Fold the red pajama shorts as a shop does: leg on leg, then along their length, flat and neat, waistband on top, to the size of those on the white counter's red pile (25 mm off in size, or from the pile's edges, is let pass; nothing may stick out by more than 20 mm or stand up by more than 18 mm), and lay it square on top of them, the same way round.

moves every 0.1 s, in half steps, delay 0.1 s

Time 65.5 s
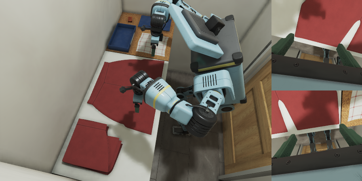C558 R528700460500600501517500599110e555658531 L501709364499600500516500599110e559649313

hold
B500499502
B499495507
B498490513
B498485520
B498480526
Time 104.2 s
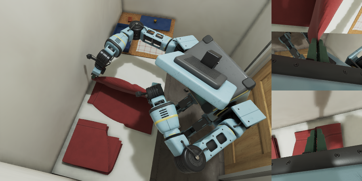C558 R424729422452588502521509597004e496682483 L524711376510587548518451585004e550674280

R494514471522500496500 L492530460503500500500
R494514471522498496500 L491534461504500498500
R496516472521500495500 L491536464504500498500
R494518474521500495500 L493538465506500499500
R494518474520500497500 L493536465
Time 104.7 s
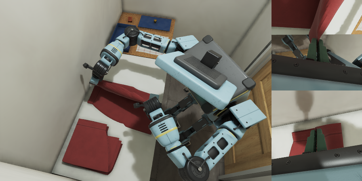C558 R423733414456588520521488597004e490681467 L522721365511585551518448583004e555683272

R494518474520500497500 L493536465503500500500
R493520475518500496500 L493536468503500500500e521522478
R493522475518500496500 L494538471503500500500e521520478
R493524475517500497500 L494540471503500500500
R495528476517500497500 L493542473504500498500
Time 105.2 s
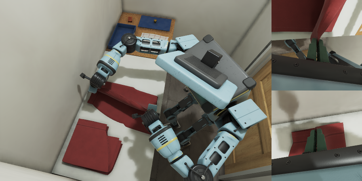C558 R421740407460584535520471593004e486683451 L520731356511584553518445582004e561690266

R494520478517500497500 L493538475
R495524479517500497500 L495540476503498500500
R496524482515498496500 L495536479503498500500
R496522485514498498500 L496534482503500500500
R497520488511500498500 L498532486
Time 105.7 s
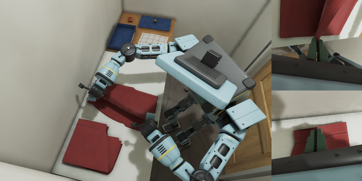C558 R420745402462580546519458589004e486686439 L518741351511582556517443580004e564696263

R497518488508500499500 L498530489501500498500
R498516489508500499500 L498526489
R499516492508500499500 L498524489503500500500e505506496
R497514493507500497500 L499522492e505506496
R497512493506500499500 L497518493
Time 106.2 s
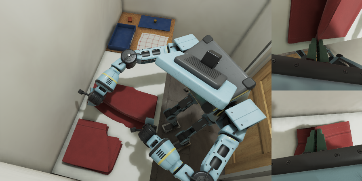C558 R419750399463576553518450585004e487691428 L518749347512581557517442579004e566701262

R499510494506500499500 L499516494
R500510497506500499500 L498514496
R500506497 L500510497
hold
hold
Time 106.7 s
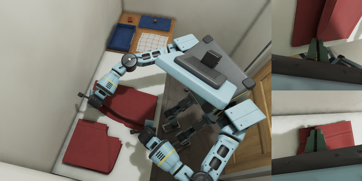C558 R419752398464575556518447583004e488693424 L518752346512581557517442579004e567703262

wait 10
R498502499 L500502497
R500506497 L501506496
R501510496 L500510493
R500510493 L501512491
R500510493 L503512490
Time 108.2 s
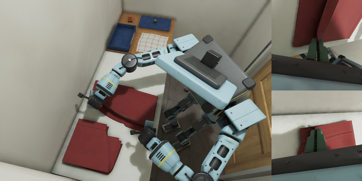C558 R418754398464575556518447583004e488694422 L518754345512581557517442579004e568704261

R500510493 L501512491
R499508494 L500510493
R500506497 L502508494
R498504499 L501506496
hold
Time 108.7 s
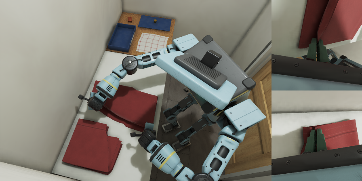C558 R418756396464575556518447583004e489696420 L518757343512581557517442579004e569705261

L500500500
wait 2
R500500500
R500500500500500500510 L500498500500500500510
R500498503500500500507 L500496503500500500506
R501496506500500500508 L501496506500500500513
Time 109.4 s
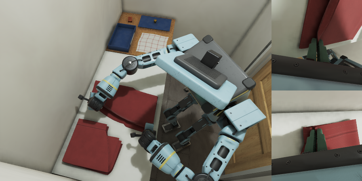C558 R418756396464575556518447583014e488695421 L518757343512581557517442579011e569705261

R501496508 L503496507
R501496508500500500508 L503494507500500500512
R501496508 L501494506
L501496506
hold
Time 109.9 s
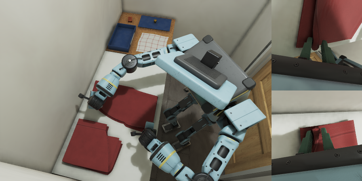C558 R419755398464575556518447583024e488694423 L518755345512581557516442580024e568704261

R500500497 L500500497
R500500490 L498502489
R497500483 L496500482
R498498476 L496498478
R497496473 L497498473
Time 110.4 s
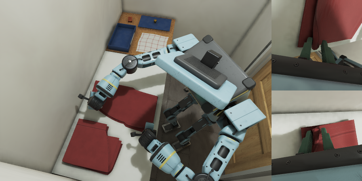C558 R418755396464575556518447583024e489695419 L518755342512581557517442579024e570704260

R497496470 L496496472
R496492472500500500504 L496492472500500500504
R498484476 L496484475
R501476481500500500508 L497476483500500500508
R507466487 L499468492e502478494
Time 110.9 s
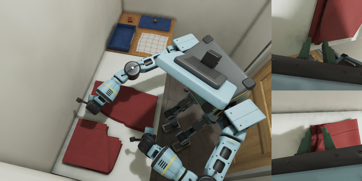C558 R418752388464575556518447583033e492696409 L517752335512581557516441579033e572703258

R515460493500500500505 L500460500500500500505
R522454501 L503452510
R527452507 L503452517
R532458513 L503460520
R531470512 L501470518
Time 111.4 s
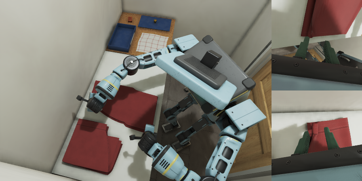C558 R423740388464575556518447583038e489686419 L517741337512581557516441579038e571697258

R517484507500500500500 L502484511
R503496502500500500503 L500498503500500500503
hold
hold
L500500500
